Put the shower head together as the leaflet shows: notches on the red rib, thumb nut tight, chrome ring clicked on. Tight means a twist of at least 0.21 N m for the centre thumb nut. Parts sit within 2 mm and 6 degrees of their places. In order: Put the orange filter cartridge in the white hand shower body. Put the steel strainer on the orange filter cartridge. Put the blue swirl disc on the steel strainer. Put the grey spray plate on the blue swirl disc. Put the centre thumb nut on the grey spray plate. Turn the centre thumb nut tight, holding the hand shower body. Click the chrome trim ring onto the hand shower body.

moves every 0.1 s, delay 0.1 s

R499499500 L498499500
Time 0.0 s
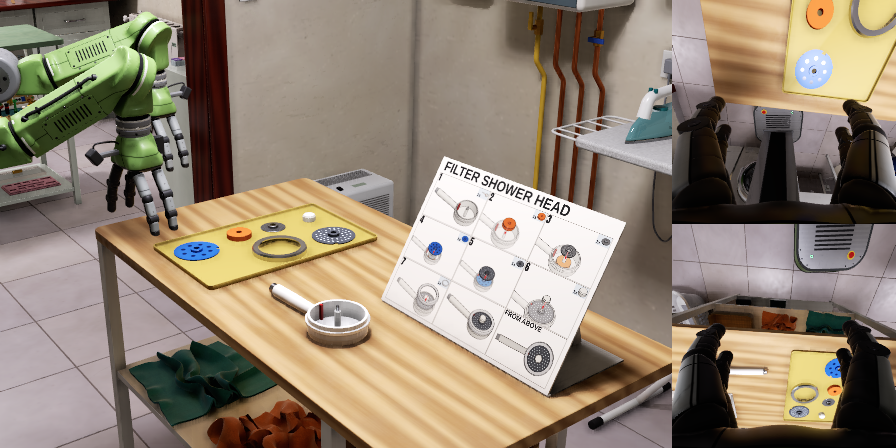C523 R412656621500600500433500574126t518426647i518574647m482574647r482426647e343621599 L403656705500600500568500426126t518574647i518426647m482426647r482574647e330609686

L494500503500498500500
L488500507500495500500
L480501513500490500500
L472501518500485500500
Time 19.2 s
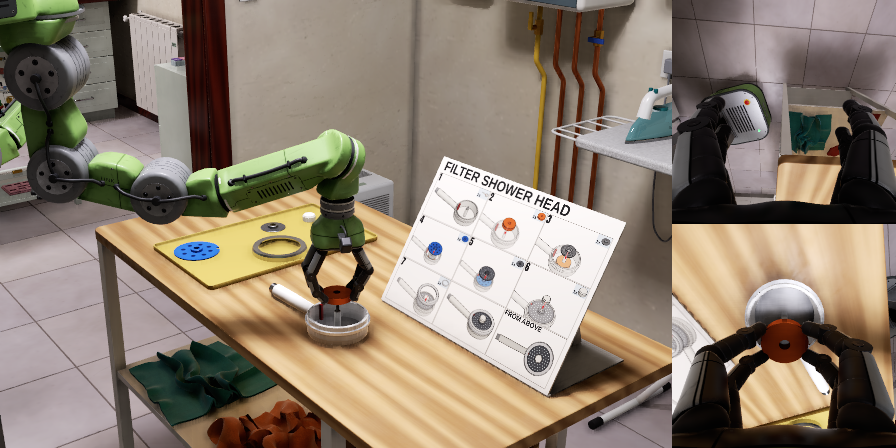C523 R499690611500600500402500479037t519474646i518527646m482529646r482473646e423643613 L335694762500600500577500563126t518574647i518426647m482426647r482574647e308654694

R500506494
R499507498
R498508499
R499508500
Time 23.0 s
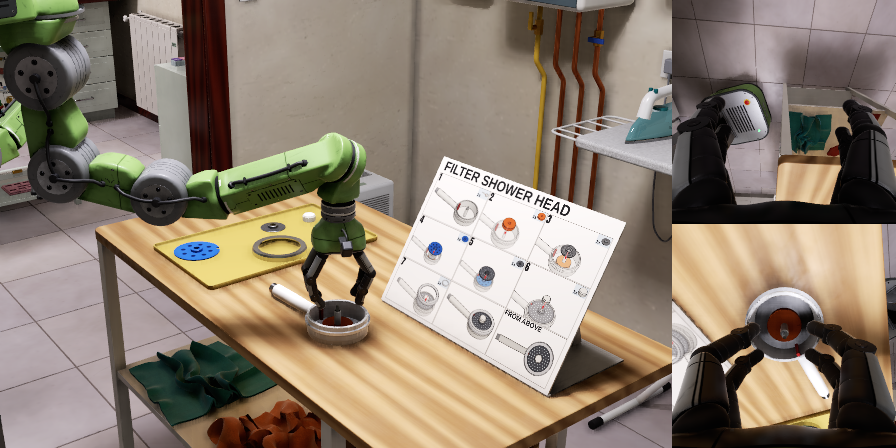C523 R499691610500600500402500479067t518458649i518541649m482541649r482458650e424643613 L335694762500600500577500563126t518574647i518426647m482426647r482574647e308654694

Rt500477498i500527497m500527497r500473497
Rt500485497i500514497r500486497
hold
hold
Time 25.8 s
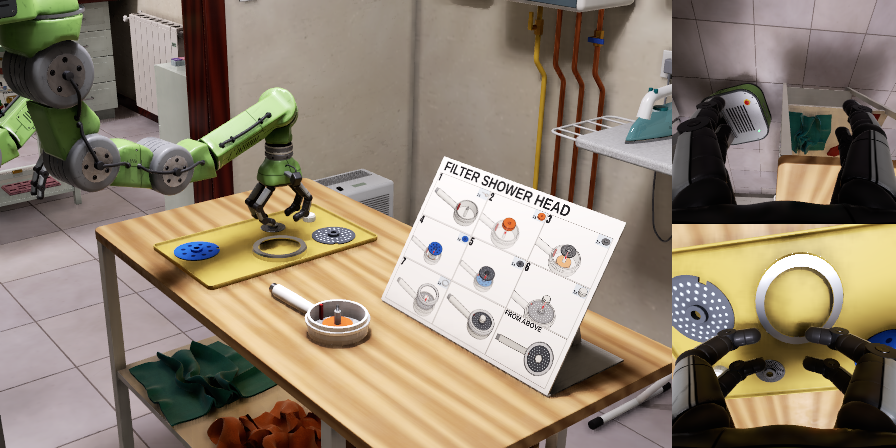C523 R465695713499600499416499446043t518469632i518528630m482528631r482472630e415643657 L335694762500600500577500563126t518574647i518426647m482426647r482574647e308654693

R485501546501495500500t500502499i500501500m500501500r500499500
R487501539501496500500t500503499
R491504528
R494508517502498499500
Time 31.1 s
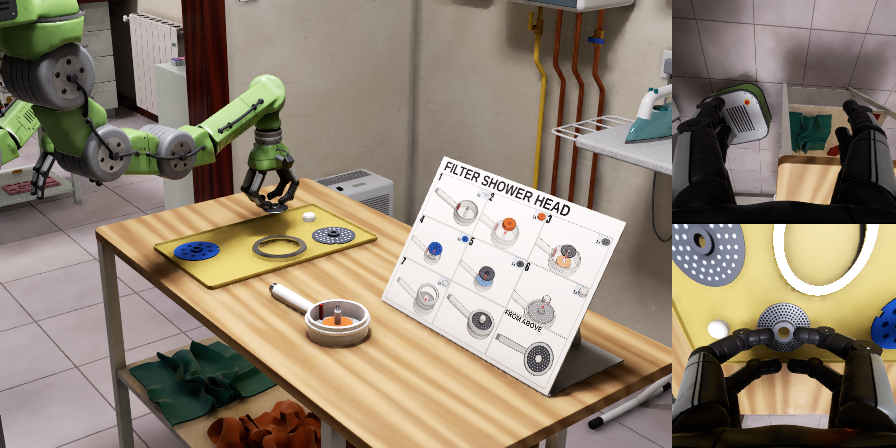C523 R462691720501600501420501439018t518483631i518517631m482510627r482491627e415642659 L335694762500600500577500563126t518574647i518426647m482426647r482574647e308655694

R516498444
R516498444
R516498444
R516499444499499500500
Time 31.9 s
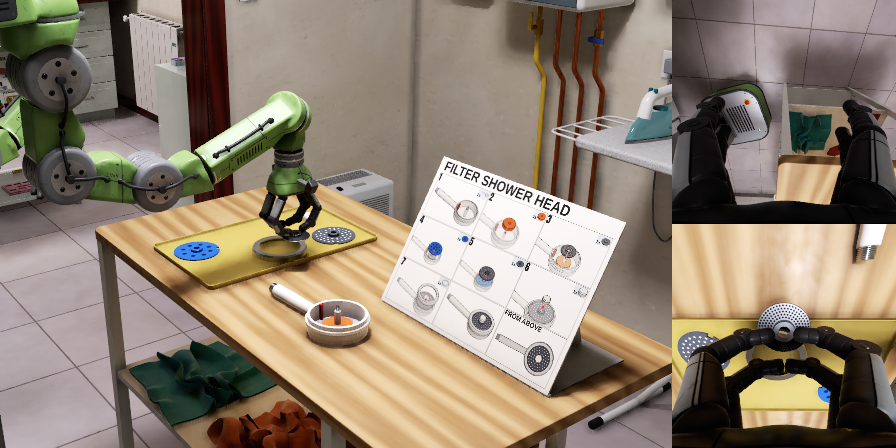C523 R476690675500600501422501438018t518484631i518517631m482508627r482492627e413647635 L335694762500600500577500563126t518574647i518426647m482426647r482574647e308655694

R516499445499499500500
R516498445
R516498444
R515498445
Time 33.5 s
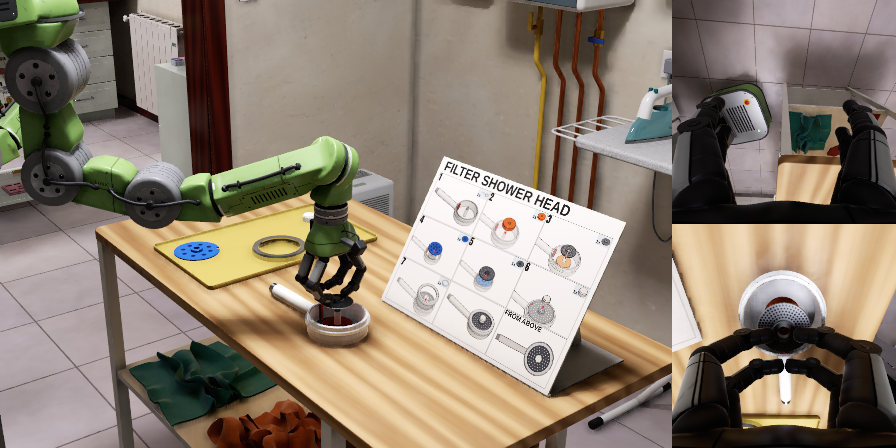C523 R496693613500600500423500437017t518484631i518517631m482508627r482492627e420645614 L335694762500600500577500563126t518574647i518426647m482426647r482574647e308655694

hold
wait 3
R499498501
hold
hold
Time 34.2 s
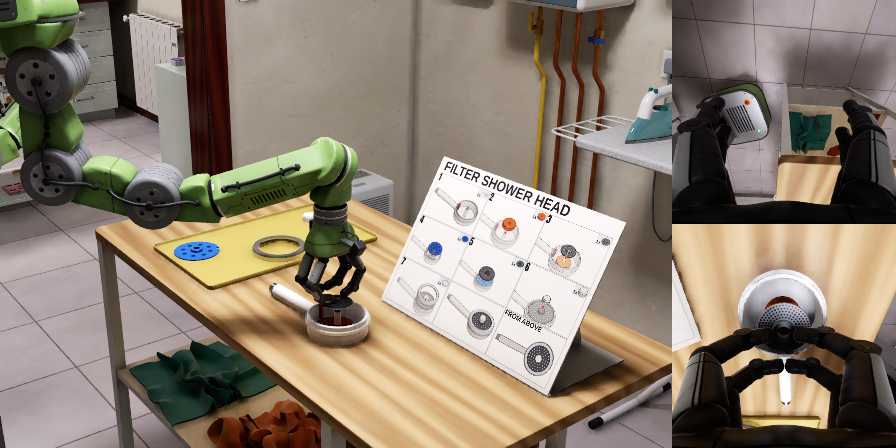C523 R496693613500600500423500437017t518484631i518517631m482508627r482492627e420645614 L335694762500600500577500563126t518574647i518426647m482426647r482574647e308655694

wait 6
R499504500
R499508500
R499510500
R500509500
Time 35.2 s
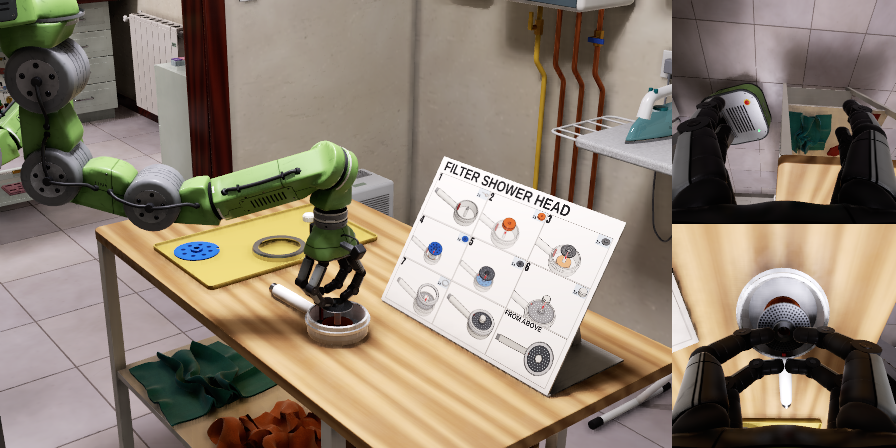C523 R496696613500600500423500437017t518484631i518517631m482508627r482492627e420647614 L335694762500600500577500563126t518574647i518426647m482426647r482574647e308655694

R499509500
R499508500
R498508500
R499507499
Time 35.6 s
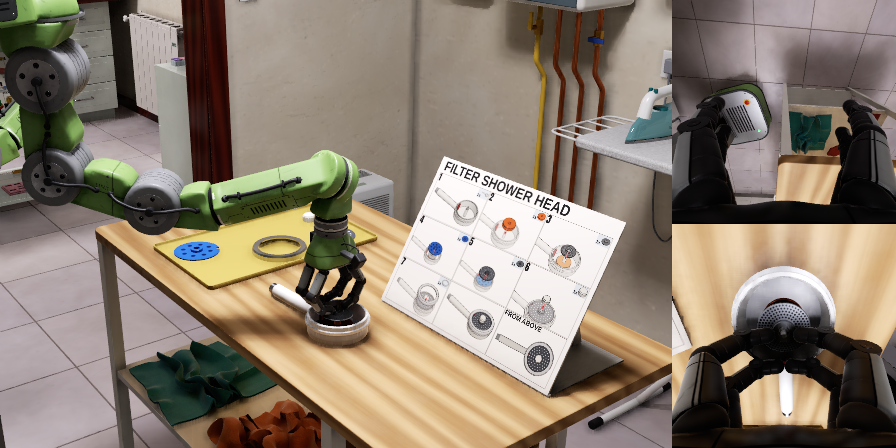C523 R496700613500600500423500437017t518484631i518517631m482508627r482492627e420648614 L335694762500600500577500563126t518574647i518426647m482426647r482574647e308655694

R499505499
hold
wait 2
Rt500503498i500495498
Rt500499500i500499500
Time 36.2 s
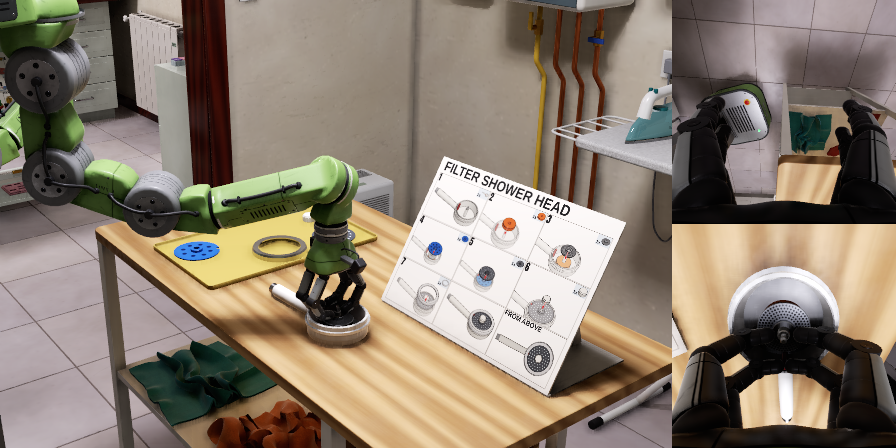C523 R496702613500600500423500437018t518484631i518517631m482508627r482492627e420649614 L335694762500600500577500563126t518574647i518426647m482426647r482574647e308655694

Ri500501500m500501500r500499500
Rt500498500i500502500m500502500r500498500
Rt500497500i500503500m500504500r500496500
Rt500494500i500507500m500511502r500489502
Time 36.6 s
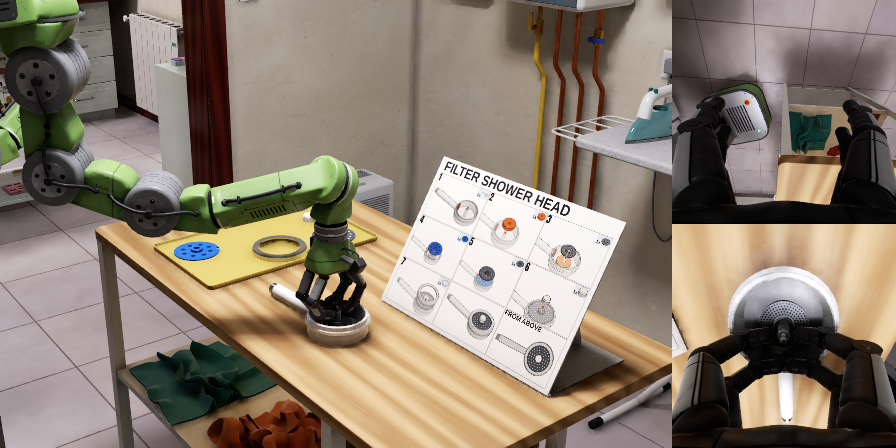C523 R496702613500600500423500437021t518482631i518519631m482510627r482491627e420649614 L335694762500600500577500563126t518574647i518426647m482426647r482574647e308655694

Ri500505500m500511503r500489503
Rt500498499i500502500m500509503r500490503
Rm500505502
hold
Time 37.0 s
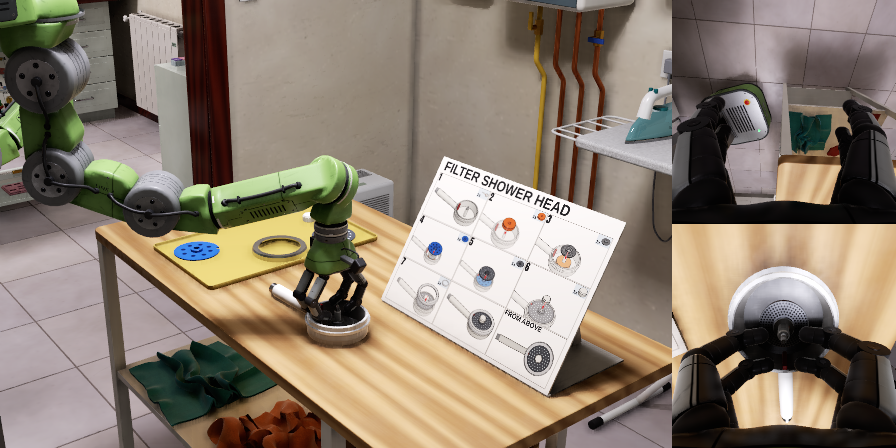C523 R496701613500600500423500437029t518478631i518522631m482521630r482479630e420649614 L335694762500600500577500563126t518574647i518426647m482426647r482574647e308655694

Rr500498501
hold
R499495500
R499486500r500498501
R495478504500497500500m500501500r500499500
R487473512500492500500
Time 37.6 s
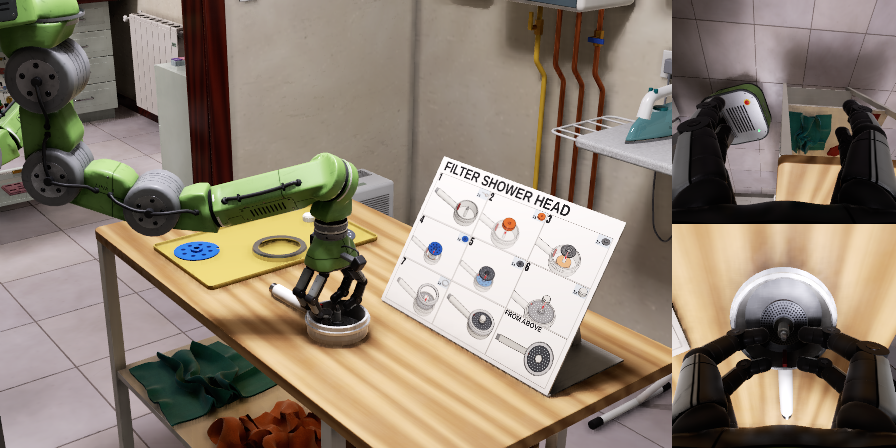C523 R496698613500600500423500436028t518478631i518522631m482521630r482478631e419647614 L335694762500600500577500563126t518574647i518426647m482426647r482574647e308655694

R477478523500486500500
R467488534500480500500
R461499541500476501500e467499511 Le500501501
R459503544500474501500
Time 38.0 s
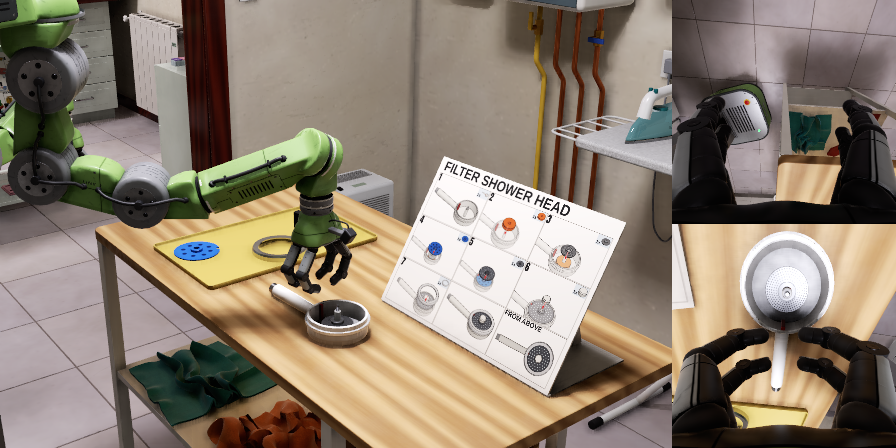C523 R486691624501600500438500421028t518478631i518522631m482522630r482478631e409646618 L335694762500600500577500563126t518574647i518426647m482426647r482574647e308655694

R461504546500474501500
R464504547501473501500
R468503549501473501500
R472502552501474501500
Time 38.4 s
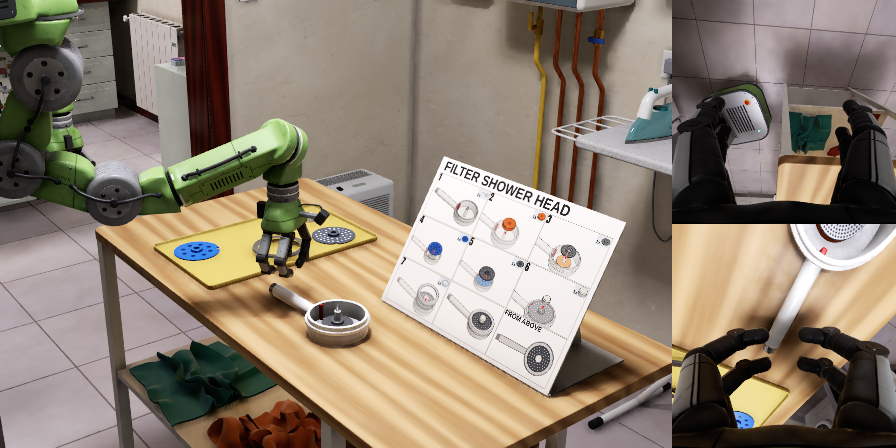C523 R471692642501600500471500404028t518478631i518522631m482522630r482478631e398646621 L335694762500600500577500563126t518574647i518426647m482426647r482574647e308655694

R473502553500475501500
R472502552500475501500
R469501550501476501500
R466501548501476501500
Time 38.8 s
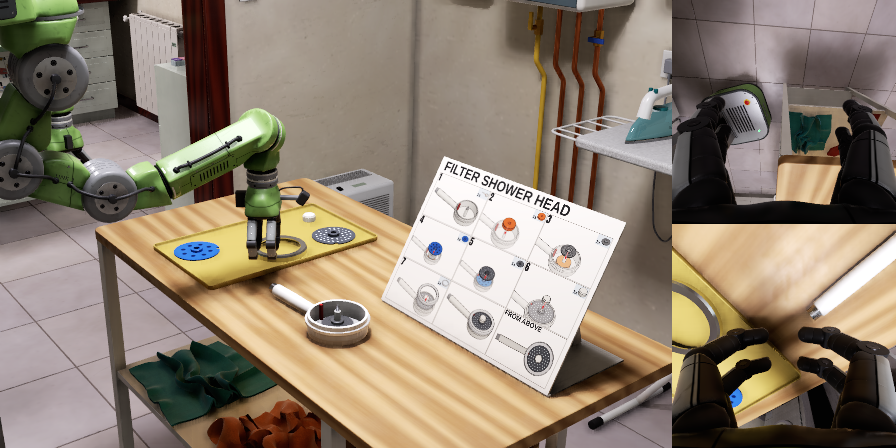C523 R460693663500600499506499400028t518478631i518522631m482522630r482478631e395646625 L335694762500600500577500563126t518574647i518426647m482426647r482574647e308655694

R463502546501476500500
R460503543501477500500
R456503539501477501500
R452502533501477501500
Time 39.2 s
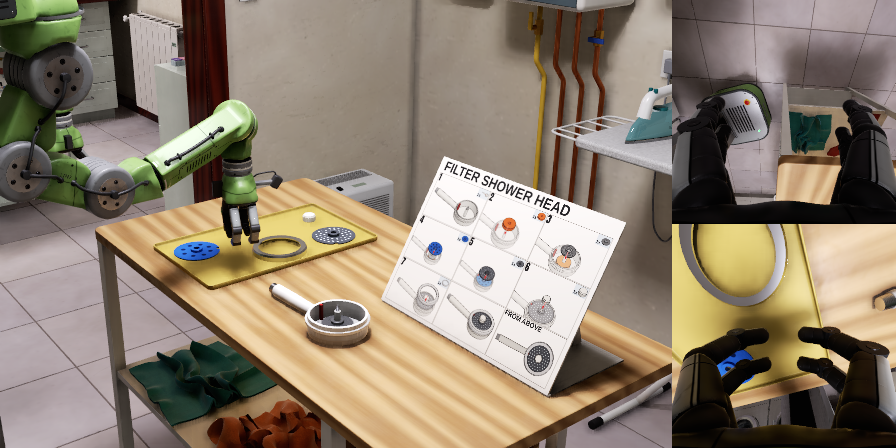C523 R444694682501600499538499408028t518478631i518522631m482522630r482478631e391646628 L335694762500600500577500563126t518574647i518426647m482426647r482574647e308655694

R450503526501477501500
R451503518501479501500
R459504512501483501500
R470506508501488501500
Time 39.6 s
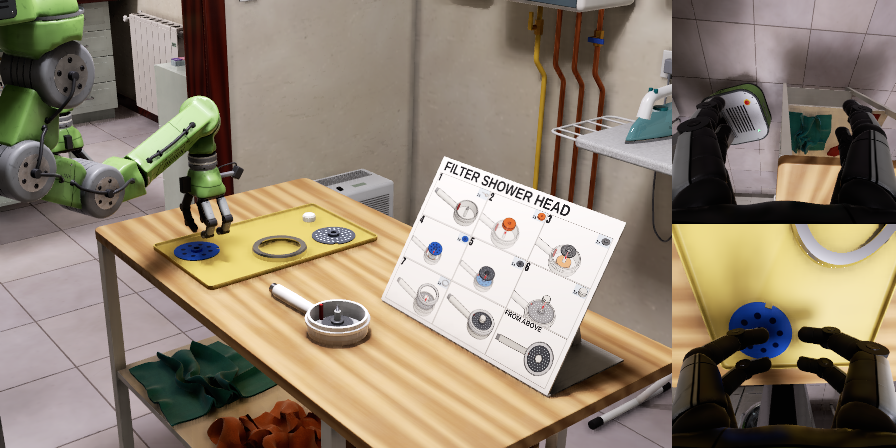C523 R425695692501600499565499424028t518478631i518522631m482522630r482478631e386647626 L335694762500600500577500563126t518574647i518426647m482426647r482574647e308655694

R482510504501493501500
R492514501
R497512499500499500500
R499506499
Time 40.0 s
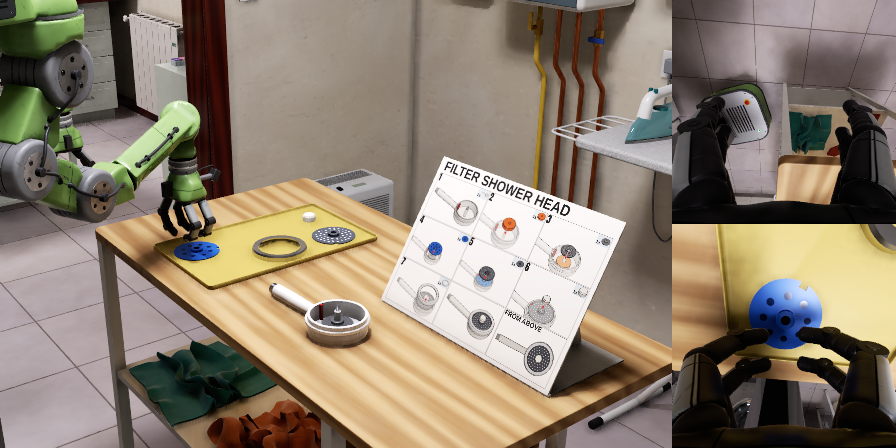C523 R418700693500600500571500430028t518478631i518522631m482522630r482478631e385649625 L335694762500600500577500563126t518574647i518426647m482426647r482574647e308655694

hold
hold
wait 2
R501500499
hold
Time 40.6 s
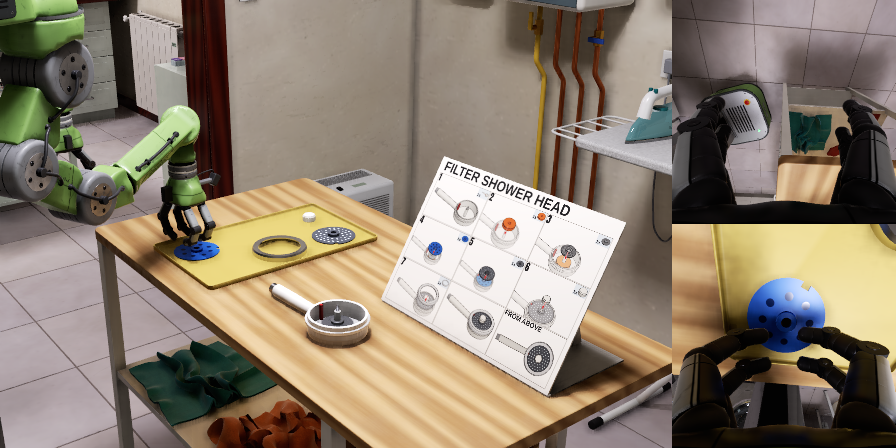C523 R418701693500600500571500430028t518478631i518522631m482522630r482478631e385650625 L335694762500600500577500563126t518574647i518426647m482426647r482574647e308655694

hold
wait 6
R501505498t500498500i500502499m500502500r500499500
R501510498
R501513498i500502500
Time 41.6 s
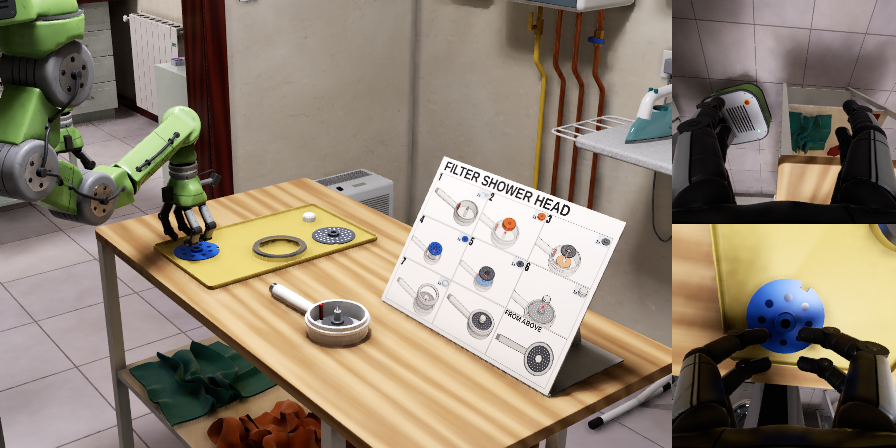C523 R419702693500600500571500430029t518477630i518523631m482523630r482477631e385650625 L335694762500600500577500563126t518574647i518426647m482426647r482574647e308655694

R501511499r500499500
R500511498
R500510499
R499506499
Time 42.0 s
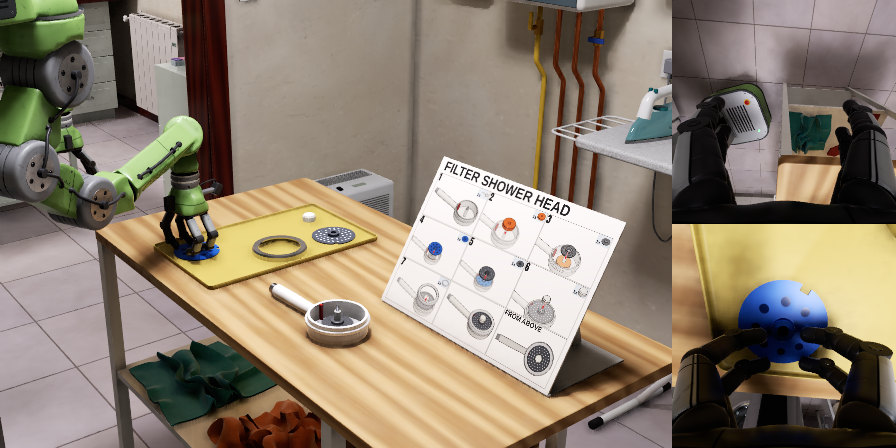C523 R419707693500600500571500430032t518476630i518524631m482524630r482476631e385652624 L335694762500600500577500563126t518574647i518426647m482426647r482574647e308655694

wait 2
R500501499
Rt500503500i500497500m500497500r500502500
Rt500509500i500492500m500492500r500508500
Rt500501500i500499500m500499500r500501500
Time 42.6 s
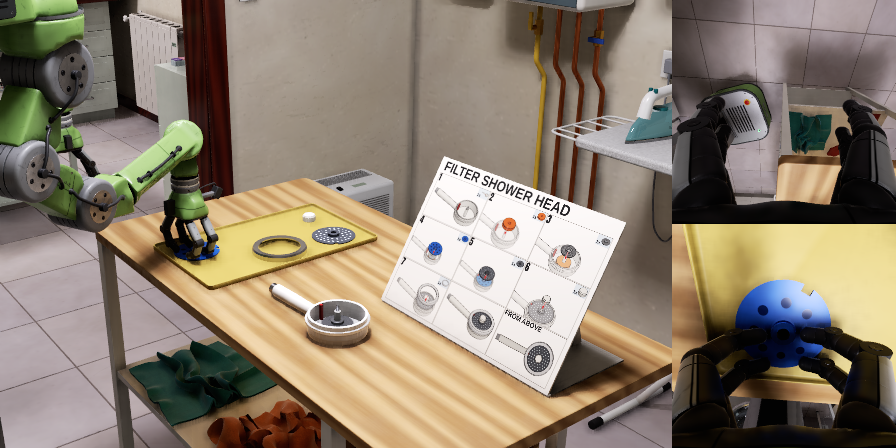C523 R419708693500600500571500430029t518477630i518523630m482523630r482477630e385653624 L335694762500600500577500563126t518574647i518426647m482426647r482574647e308655694

Rt500502499i500496499m500497499r500504499
Rt500502498i500495497m500495497r500505497
Rt500505498i500493497m500493497r500507497
R500499499i500493497m500493497r500506497
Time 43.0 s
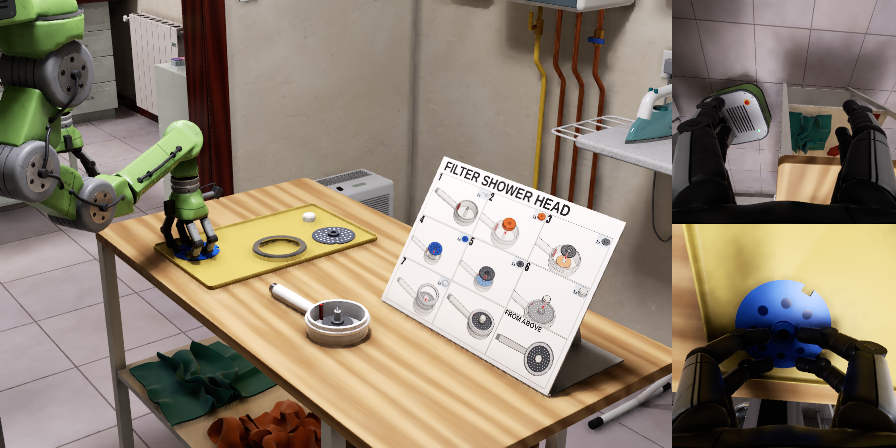C523 R419708693500600500571500430023t518480630i518519630m482519629r482481629e385653624 L335694762500600500577500563126t518574647i518426647m482426647r482574647e308655694

R500494499i500495499m500498500r500502500
R500487499t500503499i500496499
R500475499t500504499i500495499m500500501r500500501
R502467498500502500500t500505499i500494498m500498500r500502500
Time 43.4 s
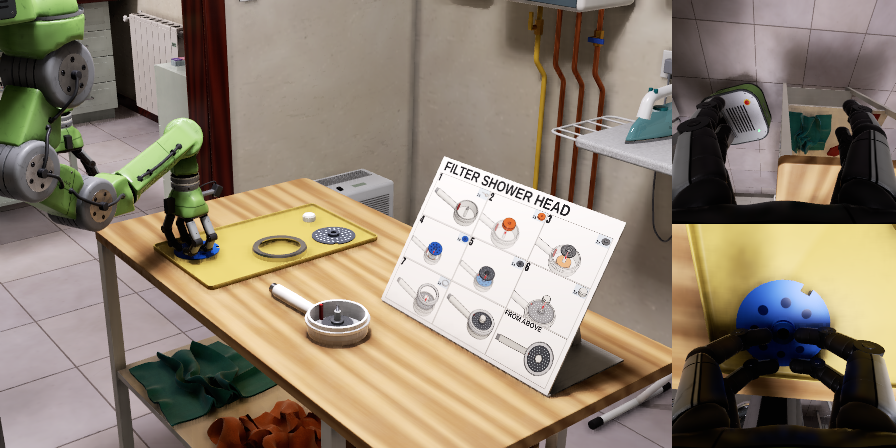C523 R419705693500600500571500430020t518482630i518518630m482514628r482486628e385651624 L335694762500600500577500563126t518574647i518426647m482426647r482574647e308655694

R513464495500513500500t500506498i500492497m500497499r500503499
R526469492500526500500t500507497i500491496m500496499r500504499
R535480489500535501500t500507497i500490496m500496499r500504499
R538491486500539501500
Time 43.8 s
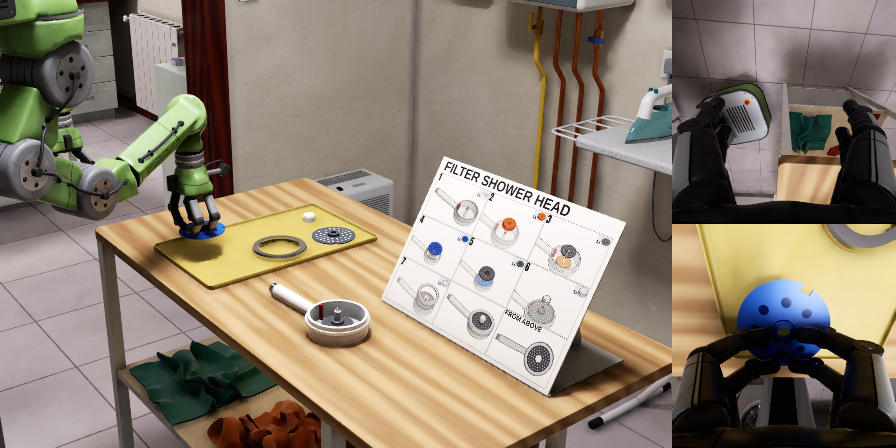C523 R426692691500600501553500415020t518482631i518518630m482511627r482489627e388646627 L335694762500600500577500563126t518574647i518426647m482426647r482574647e308655694

R538497483499540500500
R537498480499540499500
R534498476499540499500
R532498472500540499500
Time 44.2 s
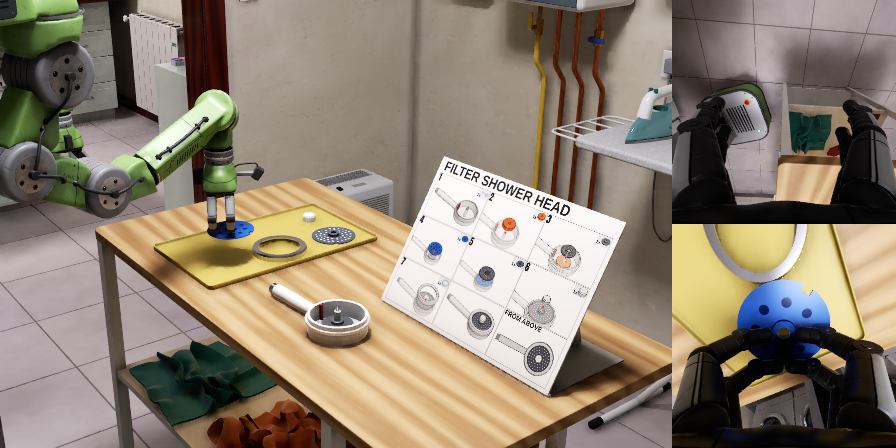C523 R442691684499600500499500400020t518483631i518518631m482508627r482491627e393648628 L335694762500600500577500563126t518574647i518426647m482426647r482574647e308655694

R530498469500540499500
R528498467500540500500
R525498467499540500500
R524499466499540500500
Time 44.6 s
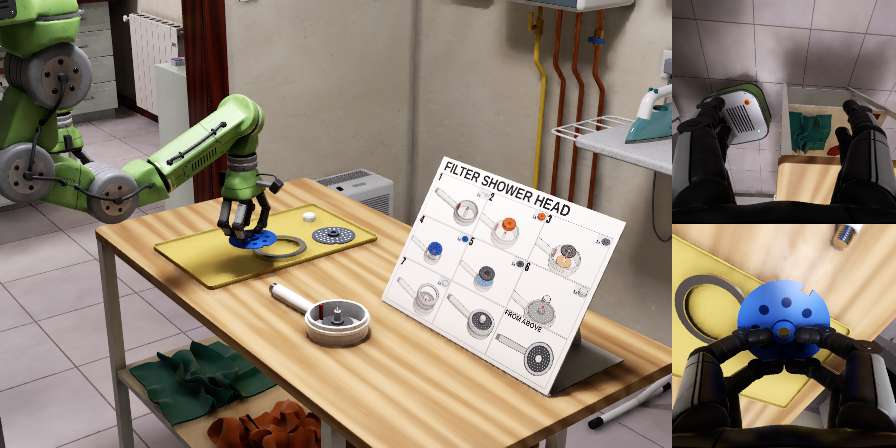C523 R454690672499600501444500417020t518483631i518518631m482508627r482491627e396649626 L335694762500600500577500563126t518574647i518426647m482426647r482574647e308655694

R523499465499540499500
R521499464499540499500
R519498465499540499500
R518498465500539500500
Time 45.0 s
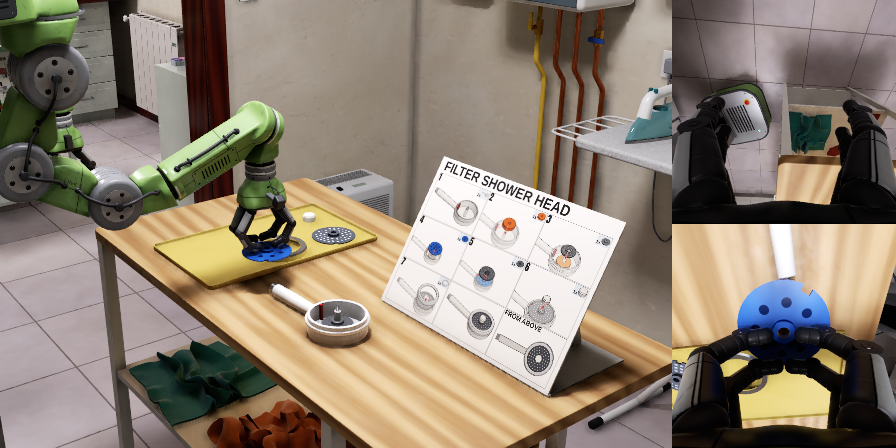C523 R464690658500600500408500461020t518483631i518518631m482508627r482491627e399651624 L335694762500600500577500563126t518574647i518426647m482426647r482574647e308655694

R517499465500540500500
R517499466499540500500
R517499468499540500500
R518499468499539500500
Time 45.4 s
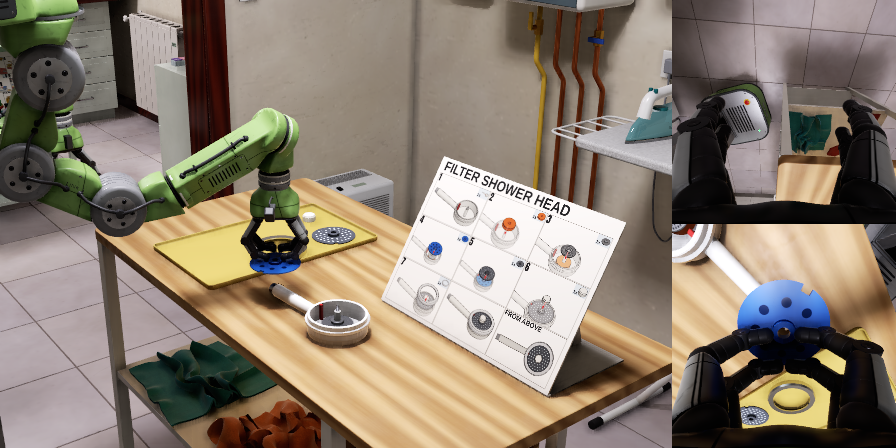C523 R471690644500600500401500516020t518483631i518518631m482508627r482491627e403653621 L335694762500600500577500563126t518574647i518426647m482426647r482574647e308655694

R520498469500540500500
R522498470500540500500
R524498471499540499500
R525498471499540499500
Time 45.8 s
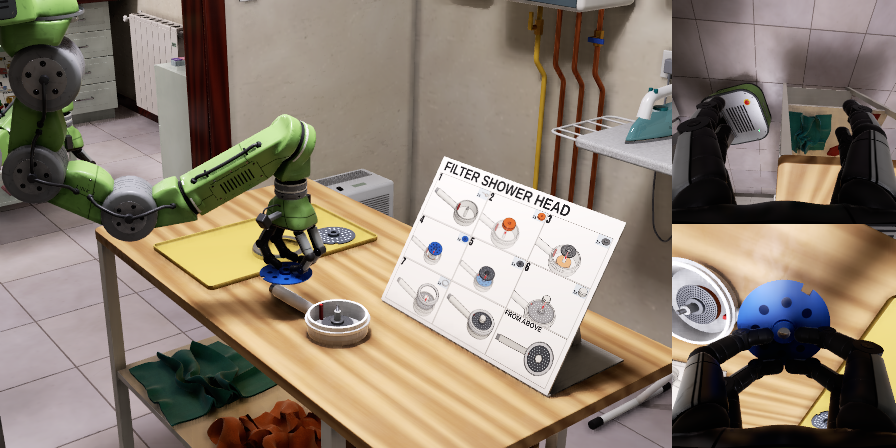C523 R480689632499600501426499567020t518483631i518518631m482508627r482491627e410654619 L335694762500600500577500563126t518574647i518426647m482426647r482574647e308655694

R526498472499540500500
R526497472500539500500
R526497471500540499500
R525497472499539499500
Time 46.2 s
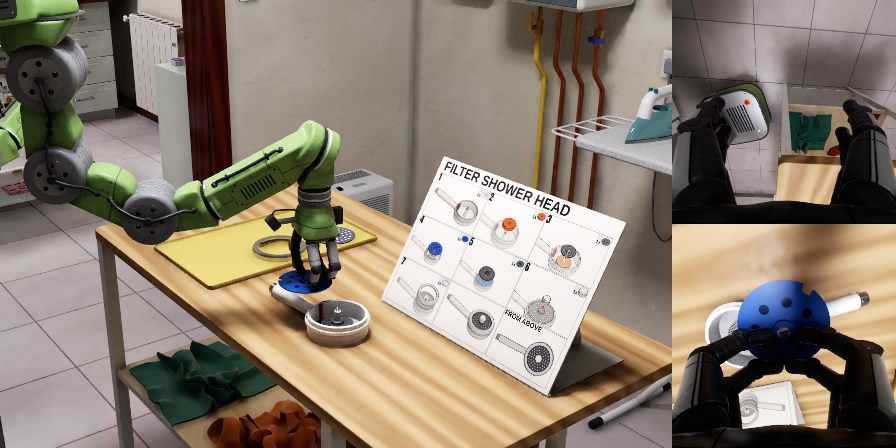C523 R491689620499600501474499597020t518483631i518518631m482508627r482491627e421654616 L335694762500600500577500563126t518574647i518426647m482426647r482574647e308655694

R523497475499537499500
R520498478500532499500
R515501483500525499500
R510505487500518499500
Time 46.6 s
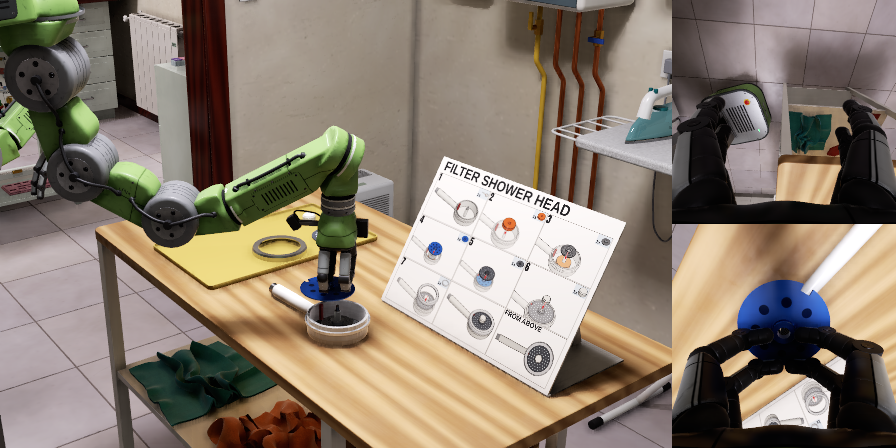C523 R501689610499600501523500597020t518483631i518518631m482508627r482491627e430654612 L335694762500600500577500563126t518574647i518426647m482426647r482574647e308655694

R505509493499510499500
R501511497
R499508500
hold
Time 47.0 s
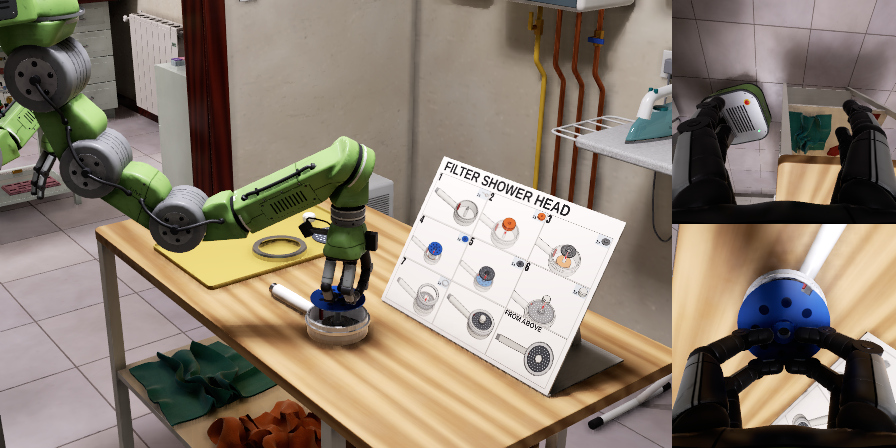C523 R503693608500600500535500594020t518483631i518518631m482508627r482491627e431656612 L335694762500600500577500563126t518574647i518426647m482426647r482574647e308655694

hold
hold
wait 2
R497498500
hold
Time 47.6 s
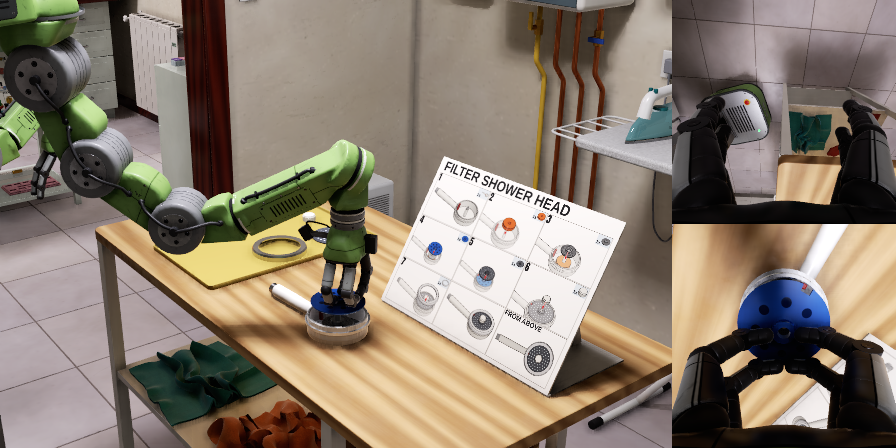C523 R503693608500600500535500594020t518483631i518518631m482508627r482491627e430656612 L335694762500600500577500563126t518574647i518426647m482426647r482574647e308655694

hold
hold
hold
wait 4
R499504500501501500500
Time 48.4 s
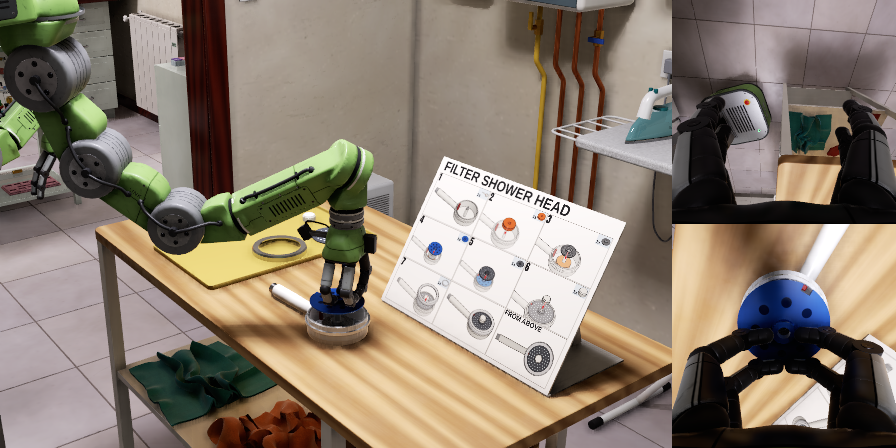C523 R503693608500600500535500594020t518483631i518518631m482508627r482491627e430656612 L335694762500600500577500563126t518574647i518426647m482426647r482574647e308655694

R499509500501502500500
R499510500
R499509500
R499508500
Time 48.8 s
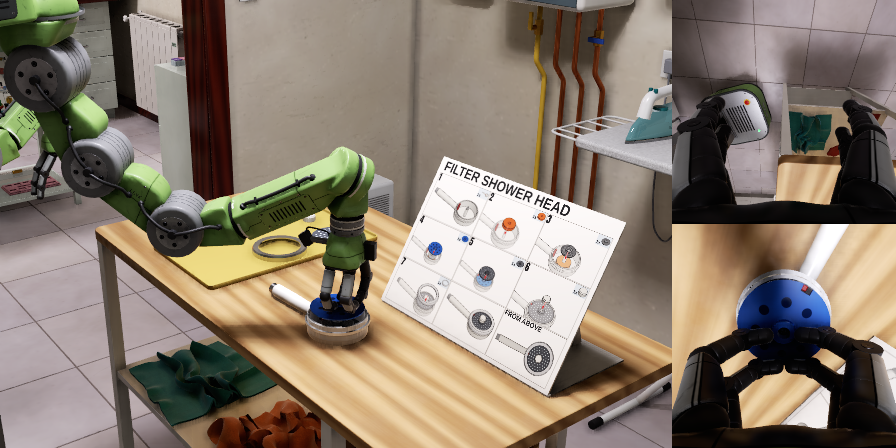C523 R503697608500600500537500593020t518483631i518518631m482508627r482491627e430657612 L335694762500600500577500563126t518574647i518426647m482426647r482574647e308655694

R498508500
R498508500
R499508500
R499505500
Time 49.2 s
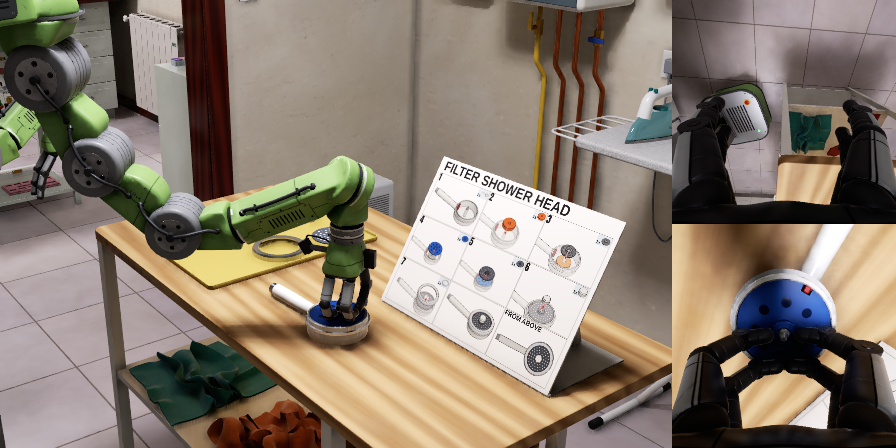C523 R503701608500600500537500593020t518483631i518518631m482508627r482491627e429659612 L335694762500600500577500563126t518574647i518426647m482426647r482574647e308655694

hold
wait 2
Rt500506497i500492497
Rt500502499i500497499
Rt500499500i500501500m500501500r500499500
